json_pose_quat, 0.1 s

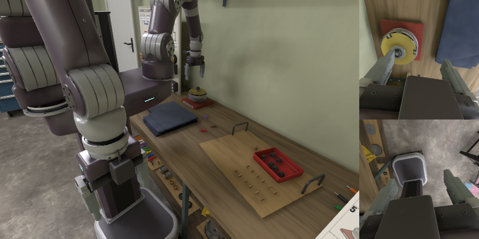R 376 -171 236, 0 0 -100, 0 -100 0, 94. L -84 573 212, 0 1 -100, -27 -96 -1, 94. Base. Camera 627 -252 555, -61 60 -51, 70 72 1
{"right": {"position": [0.376, -0.171, 0.236], "rotation": [0.001, 1.000, 0.000, 0.000], "gripper": 0.094}, "left": {"position": [-0.084, 0.573, 0.212], "rotation": [0.003, -0.991, 0.136, 0.002], "gripper": 0.094}, "base": [0.000, 0.000, 0.000]}

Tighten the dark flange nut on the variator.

{"right": {"position": [0.376, -0.170, 0.236], "rotation": [0.000, 1.000, 0.000, 0.000]}, "left": {"position": [-0.079, 0.561, 0.214], "rotation": [-0.001, -0.993, 0.115, -0.003]}}
